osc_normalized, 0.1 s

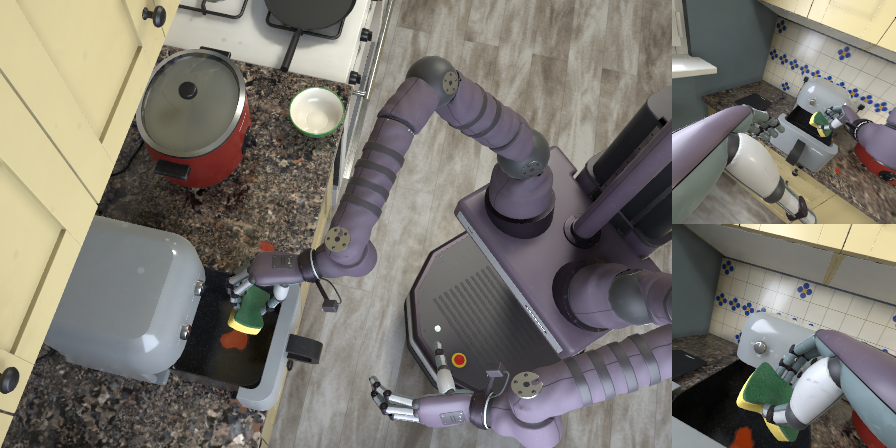R 760 -201 226, 60 -1 -80, 65 -58 49, 35, tips 17 9 140, 22 60 141, 4 58 141, -13 54 137, -27 54 121. L 570 69 301, -4 -82 -58, -100 2 4, 114, tips 15 24 137, 21 -109 141, 4 -109 141, -13 -110 136, -28 -111 118. Camera 832 179 1536, -22 -31 -93, -85 53 3

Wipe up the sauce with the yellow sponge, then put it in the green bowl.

[0.057, 0.016, -0.100, 0.031, 0.030, 0.001, 0.65, 0.000, 0.000, 0.000, 0.000, 0.000, 0.000, 0.000, 0.000, 0.000, 0.000, 0.000, 0.000, 0.000, 0.000, 0.000, 0.000, 0.000, 0.000, 0.000, 0.000, 0.000, -1.00, 0.000, 0.000, 0.000, 0.000, 0.000, 0.000, 0.000, 0.000, 0.000, 0.000, 0.000, 0.000, 0.000, 0.000, 0.000]
